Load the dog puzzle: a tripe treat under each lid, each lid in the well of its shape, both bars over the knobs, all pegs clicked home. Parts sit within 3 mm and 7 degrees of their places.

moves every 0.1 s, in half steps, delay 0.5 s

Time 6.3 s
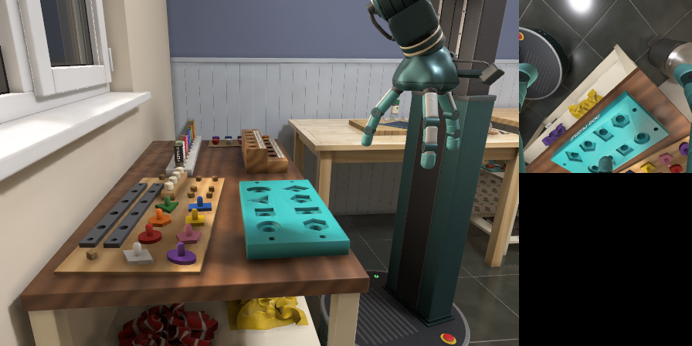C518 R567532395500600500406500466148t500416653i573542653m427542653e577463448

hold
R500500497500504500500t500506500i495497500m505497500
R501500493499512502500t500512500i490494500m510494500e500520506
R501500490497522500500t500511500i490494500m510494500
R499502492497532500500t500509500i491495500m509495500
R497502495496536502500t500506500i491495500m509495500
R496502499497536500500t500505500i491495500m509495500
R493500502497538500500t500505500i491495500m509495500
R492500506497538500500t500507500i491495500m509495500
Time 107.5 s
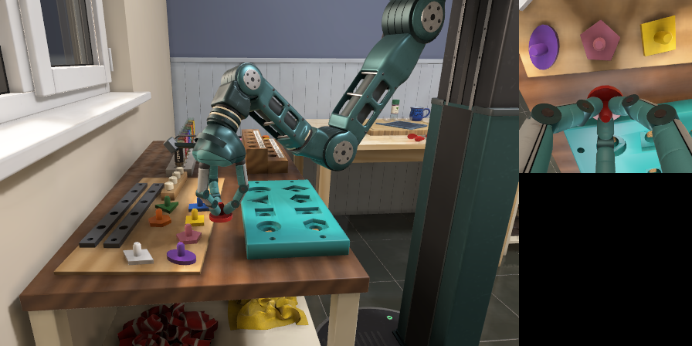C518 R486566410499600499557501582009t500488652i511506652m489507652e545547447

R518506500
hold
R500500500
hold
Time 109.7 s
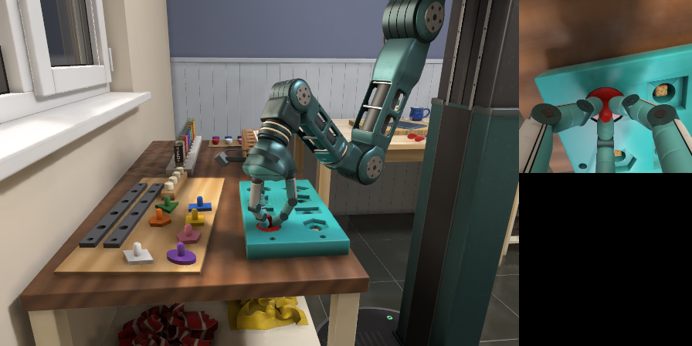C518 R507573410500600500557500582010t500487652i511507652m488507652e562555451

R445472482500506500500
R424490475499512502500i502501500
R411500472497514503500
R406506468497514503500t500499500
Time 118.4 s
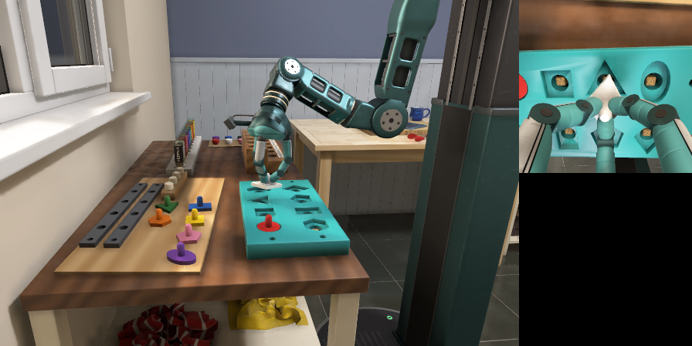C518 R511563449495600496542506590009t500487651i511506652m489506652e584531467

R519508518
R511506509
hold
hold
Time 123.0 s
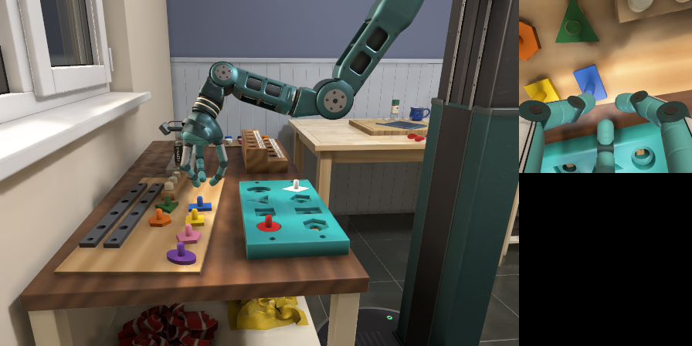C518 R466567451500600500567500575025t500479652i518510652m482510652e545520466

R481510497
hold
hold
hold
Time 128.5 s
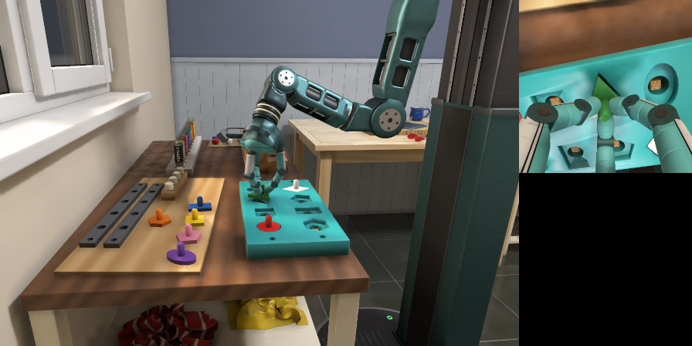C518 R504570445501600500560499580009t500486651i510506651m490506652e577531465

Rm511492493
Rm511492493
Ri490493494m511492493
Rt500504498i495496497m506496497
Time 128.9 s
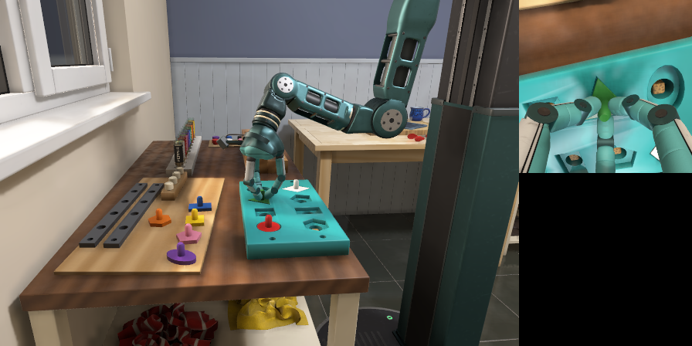C518 R504573445501600501561499580009t500486651i510506651m490506652e578531465

Rt500499500i499500500m501500500
R500498500i501500500m499500500
Rt500499500i501501500m499501500
R500494500t500498500i502501500m498501500
R500484500t500497500i502501500m498501500
R491472498t500497500i503502500m497502500
R480464493i504502500m495503500
R461466488500506500500t500498500i504502500
R440480481499514502500t500499501
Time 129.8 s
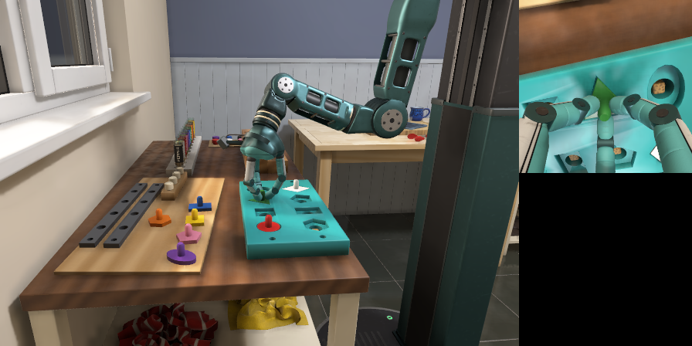C518 R504573445501600501561499580012t500484651i512507652m488507652e578531465

R421494476499520502500t500499501i502501501m498501500
R411502472500524500500t500499501
R405506470500524500500
R404506471499522502500
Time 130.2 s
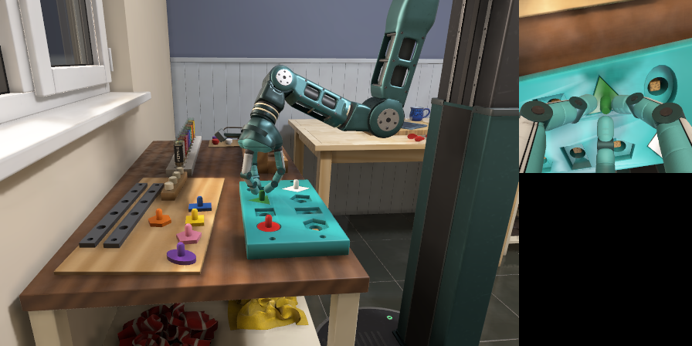C518 R502567444501600501561499580019t500481651i515509652m485508652e574530465

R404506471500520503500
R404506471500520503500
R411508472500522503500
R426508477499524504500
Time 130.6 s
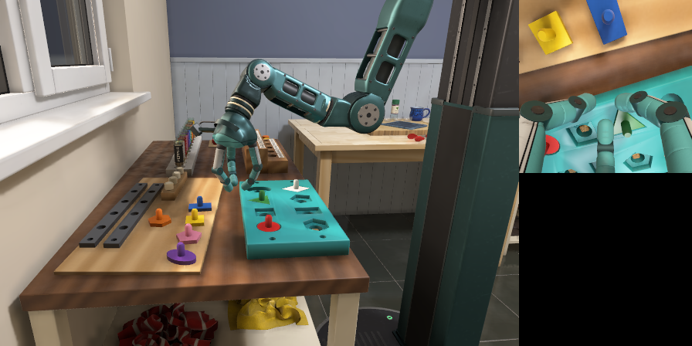C518 R484565439501600500573499569025t500479653i518510653m482510652e556525461

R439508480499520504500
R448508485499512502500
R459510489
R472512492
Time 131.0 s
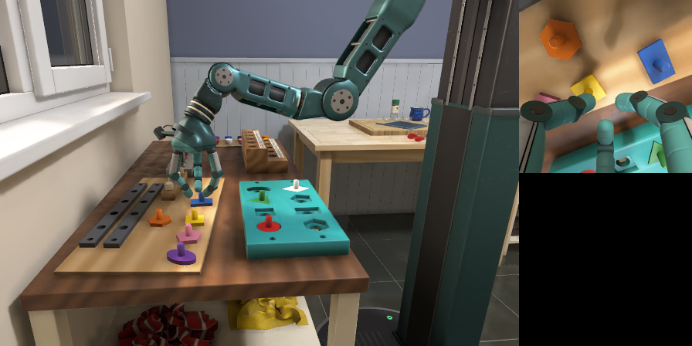C518 R463567433501600500582499557025t500479653i518510653m482510652e539515456

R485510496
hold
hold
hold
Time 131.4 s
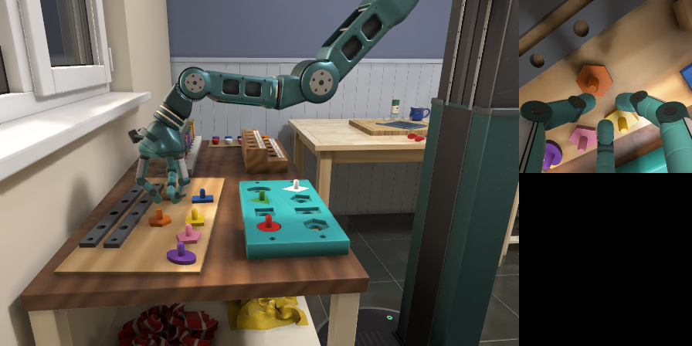C518 R451568429500600500589500547025t500479653i518510653m482510652e531508453

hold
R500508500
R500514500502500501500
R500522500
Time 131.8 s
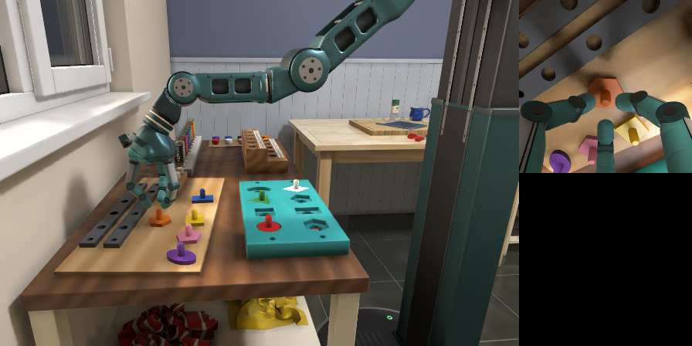C518 R447570428500600500589500546025t500479653i518510653m482510652e526503452

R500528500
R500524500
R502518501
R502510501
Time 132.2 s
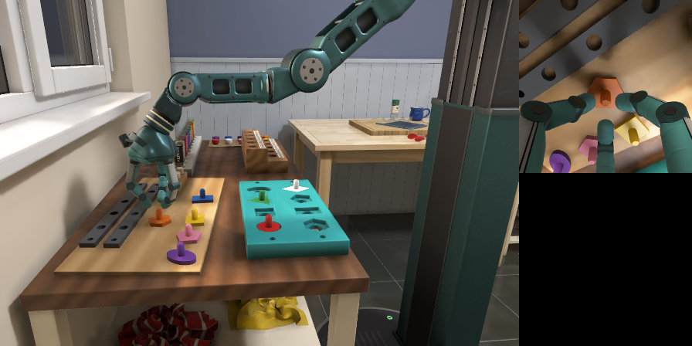C518 R447571428500600500589500546025t500479653i518510653m482510652e526503451

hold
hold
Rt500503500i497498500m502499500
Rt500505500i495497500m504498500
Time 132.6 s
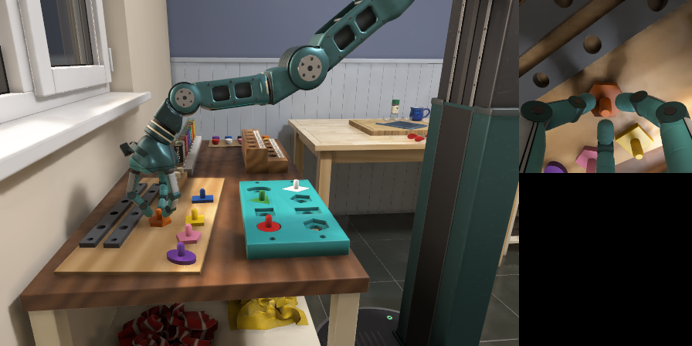C518 R447576428499600500589500546025t500479653i518510653m482510652e525501451

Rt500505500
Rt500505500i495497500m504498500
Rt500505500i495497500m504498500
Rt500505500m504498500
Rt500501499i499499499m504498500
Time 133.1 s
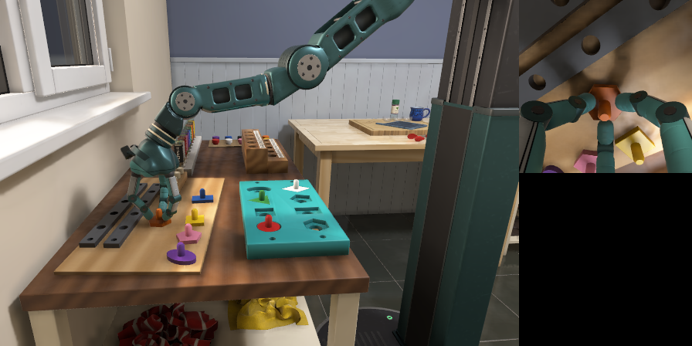C518 R447577428499600500589501546023t500480653i517510653m483510652e525501451

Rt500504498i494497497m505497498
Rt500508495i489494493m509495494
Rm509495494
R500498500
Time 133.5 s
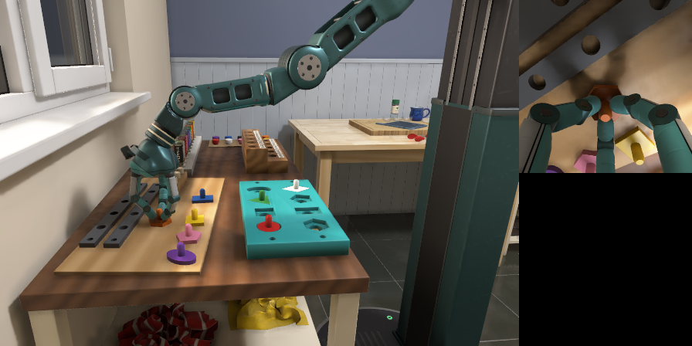C518 R447577428499600500589501546012t500486653i512507653m487508653e525501451

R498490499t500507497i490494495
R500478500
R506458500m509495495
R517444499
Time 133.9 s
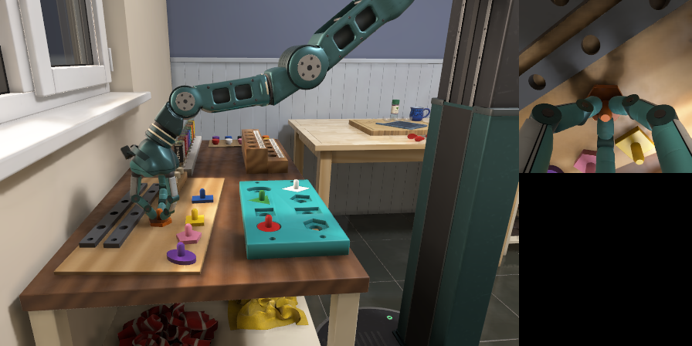C518 R447577428499600500589500546009t500487652i511506652m488507652e525502451

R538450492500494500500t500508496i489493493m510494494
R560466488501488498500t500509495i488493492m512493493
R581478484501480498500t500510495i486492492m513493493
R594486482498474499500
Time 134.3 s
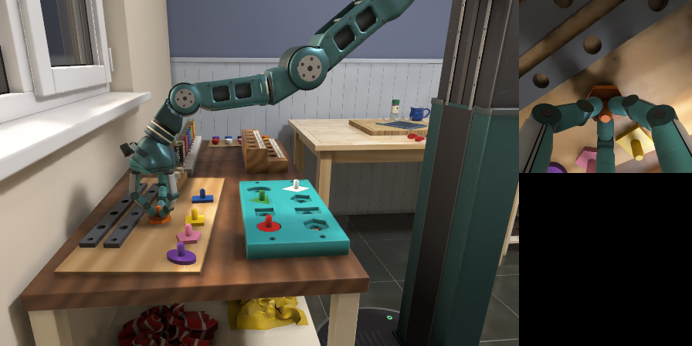C518 R447574428499600500589501546009t500487652i511506652m488507652e527504451

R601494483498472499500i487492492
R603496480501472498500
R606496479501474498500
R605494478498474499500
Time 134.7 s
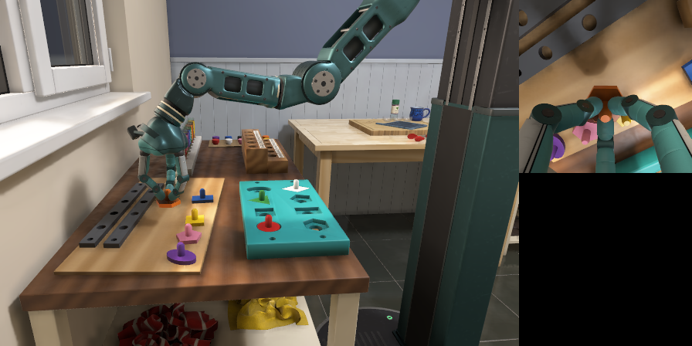C518 R457564426499600501586501552009t500488652i510506652m488507652e538514452

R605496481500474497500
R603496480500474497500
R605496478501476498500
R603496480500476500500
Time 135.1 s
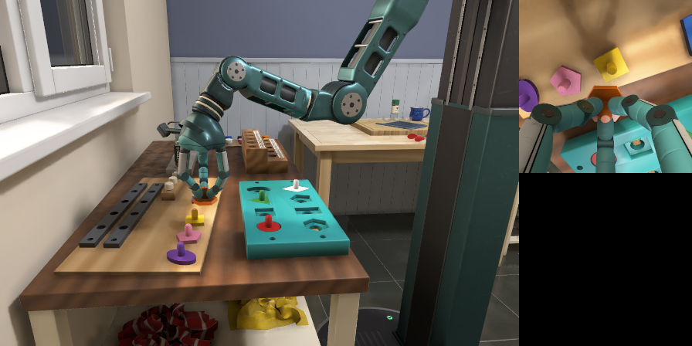C518 R479563422499600500574501568009t500488652i510506652m488507652e555524455

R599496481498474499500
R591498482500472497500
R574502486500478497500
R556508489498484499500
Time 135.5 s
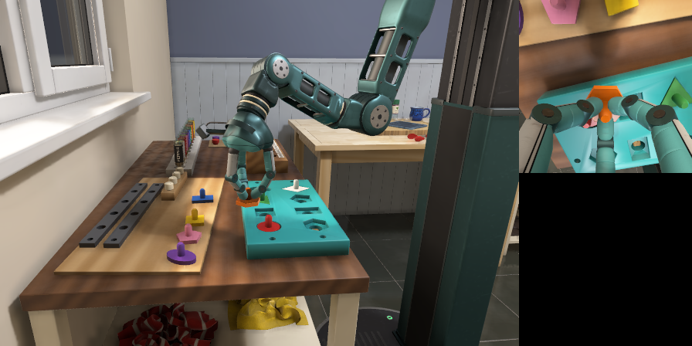C518 R502561418499600500559501580009t500488652i510506652m488507652e570529458

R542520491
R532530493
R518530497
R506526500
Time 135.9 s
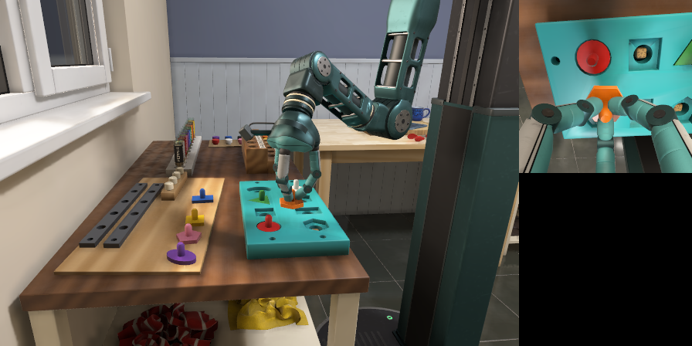C518 R520561414499600500545500589009t500488652i510506652m488507652e580531461

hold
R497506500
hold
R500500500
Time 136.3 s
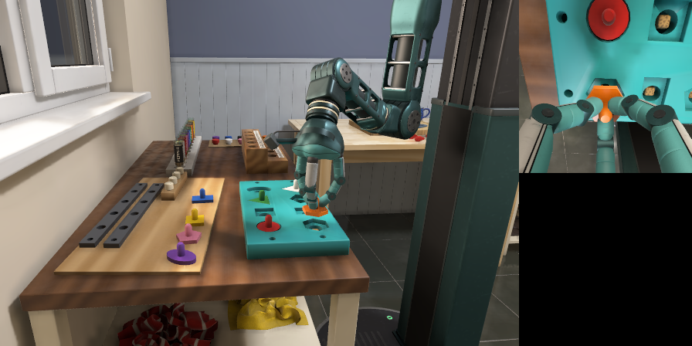C518 R531565412499600499538501592009t500488652i510506652m488507652e587532466

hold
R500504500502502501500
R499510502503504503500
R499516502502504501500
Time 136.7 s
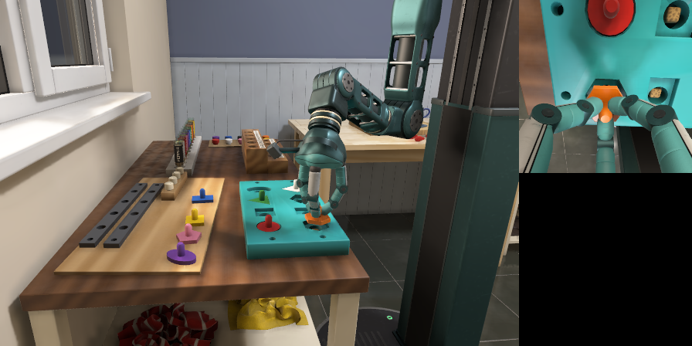C518 R531568412500600499538501592009t500488652i510506652m488507652e588532466

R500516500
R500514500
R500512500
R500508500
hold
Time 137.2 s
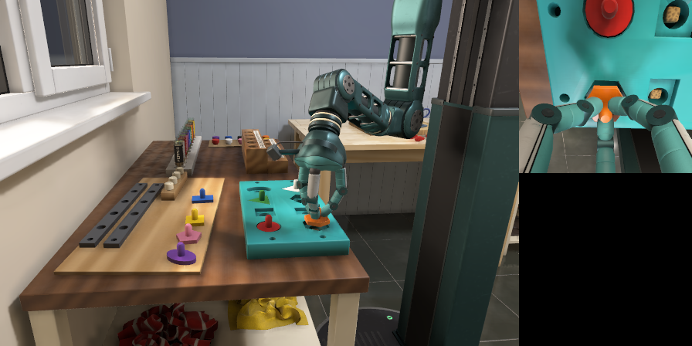C518 R531570412499600501540500592009t500488652i510506652m488507652e588532467

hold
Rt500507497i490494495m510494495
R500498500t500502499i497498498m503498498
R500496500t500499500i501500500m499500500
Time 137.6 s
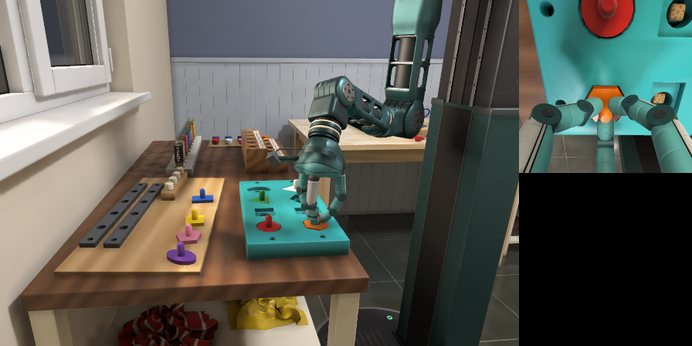C518 R531572412499600500541500591009t500488652i510506652m488507652e589532467

R500494500t500499500m499501500
R500486500t500498500i501501500m499501500
R497476500t500498500i502501500m498501500
R484462494t500494500i506504500m495503500
R465454489501502498500
R440468481501510498500m497502500
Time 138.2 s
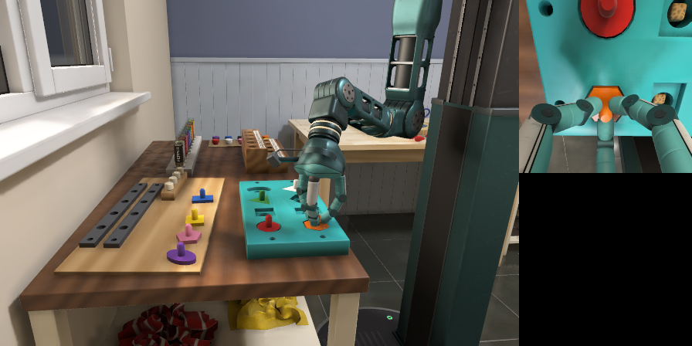C518 R531572412499600500541500591012t500486652i512507653m487508652e589532467

R419486471500516500500t500498500
R403498466500518500500
R396504465500518500500
R395506464499516502500
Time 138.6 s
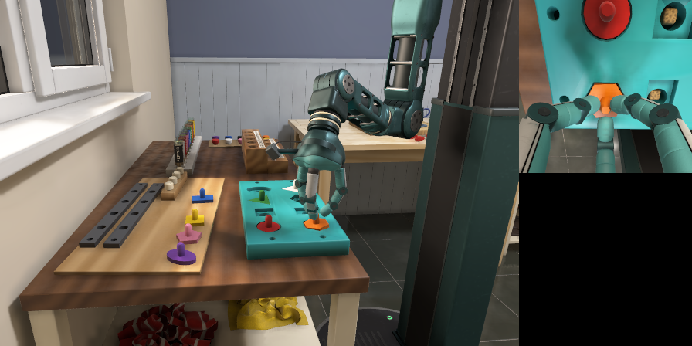C518 R529567411498600500541501591017t500483652i514508653m485509652e587532465

R395506464499516502500
R393508465499518502500
R396508465499518502500
R406508468499518502500
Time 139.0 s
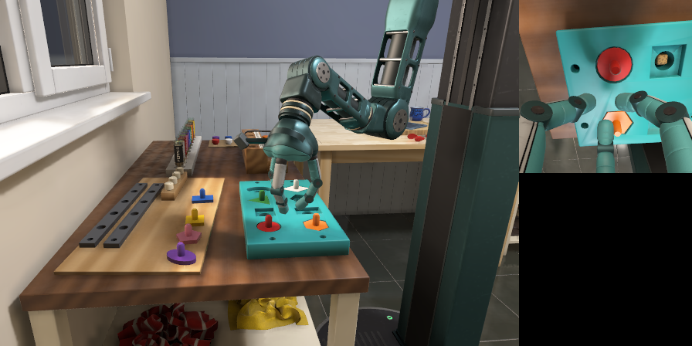C518 R510563405500600501551500586025t500479652i518510653m482511652e568528453

R419508471499518502500
R434512476499512502500
R447514482
R465516489499502502500
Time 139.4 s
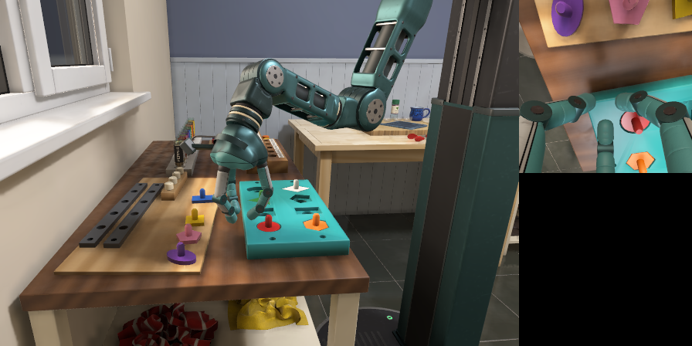C518 R490564398500600501560499580025t500479652i518510653m482511652e555522446

R480518493
R493512496
R498504499
hold
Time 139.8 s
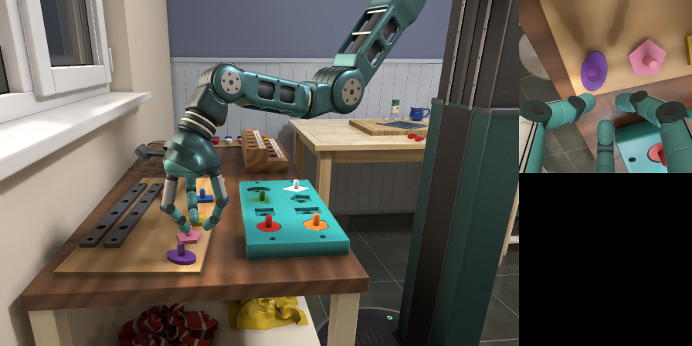C518 R471567392501600500569499572025t500479652i518510653m482511652e538509437

R500500500
R500500500
R500508500
R500516500
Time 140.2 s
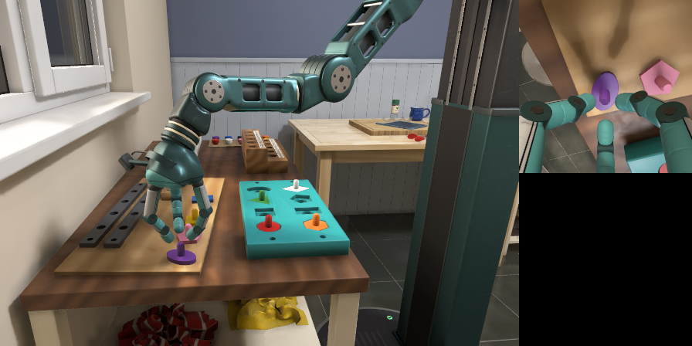C518 R467570391500600500570500571025t500479652i518510653m482511652e536507436

R500524500
R500528500
R500526500
R500520500
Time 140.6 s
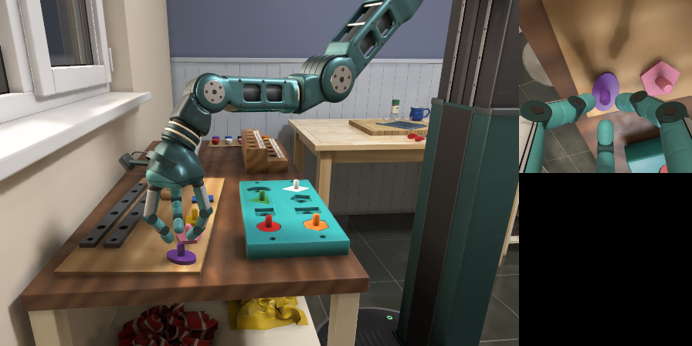C518 R467570391500600500570500572025t500479652i518510653m482511652e536507436

R500510500
hold
R500500500
hold
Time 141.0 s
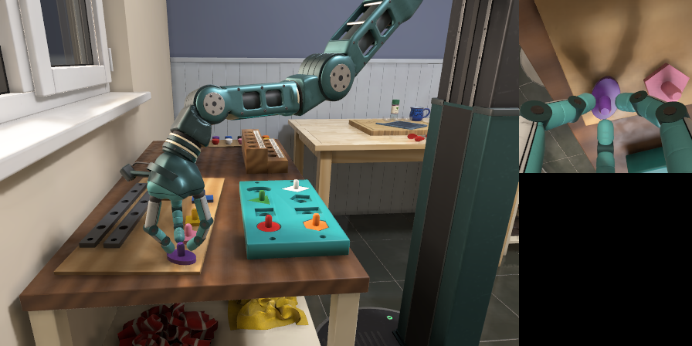C518 R467576390500600500570500572025t500479652i518510653m482511652e535506436

Rt500503500i497498500m502499500
Rt500505500i495497500m504498500
hold
Rt500505500i495497500m504498500
Rt500505500i495497500m504498500
Rt500505500m504498500
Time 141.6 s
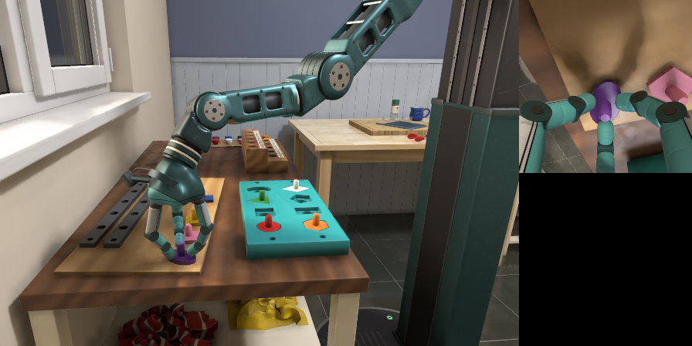C518 R467577390500600500570500572025t500479652i518510653m482511652e535505436

Rt500502500i499499499m504498500
Rt500503498i495497497m504498498
Rt500507496i490494494m509495495
Rt500508496i489493494m509495494
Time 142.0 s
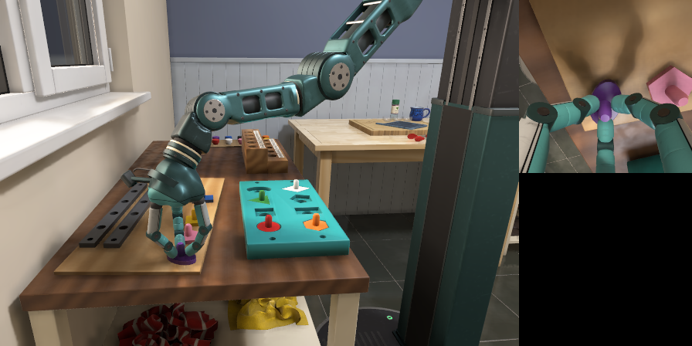C518 R467577390500600500570500572014t500485652i513507653m486508652e535505436

R500498500
R500488500
R502476501
R504456508
